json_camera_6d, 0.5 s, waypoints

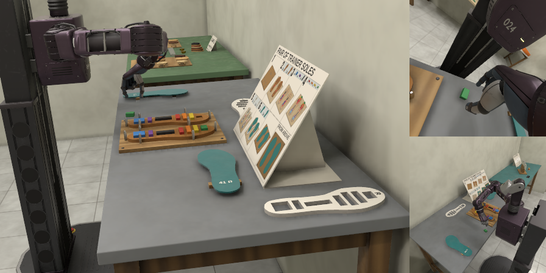R -254 -149 1669, 5 94 34, -97 -3 23, 27, tips 12 12 105, 13 67 105, 5 37 63, -8 34 56, -18 33 50. Base. Camera 502, -5 -94 -34
{"arm": {"position": [-0.254, -0.149, 1.669], "rotation": [-0.224, 0.341, -0.913, -0.973, -0.026, 0.229], "gripper": 0.027, "thumb": [0.012, 0.012, 0.105], "index": [0.013, 0.067, 0.105], "middle": [0.005, 0.037, 0.063], "ring": [-0.008, 0.034, 0.056], "little": [-0.018, 0.033, 0.050]}, "base": [0.000, 0.000, 0.000]}

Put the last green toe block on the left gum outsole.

{"arm": {"position": [-0.275, -0.143, 1.686], "rotation": [-0.076, 0.347, -0.935, -0.996, 0.019, 0.088], "gripper": 0.028, "thumb": [0.012, 0.012, 0.105], "index": [0.013, 0.067, 0.105], "middle": [0.005, 0.037, 0.063], "ring": [-0.008, 0.035, 0.056], "little": [-0.017, 0.033, 0.049]}, "base": [0.000, 0.000, 0.000]}
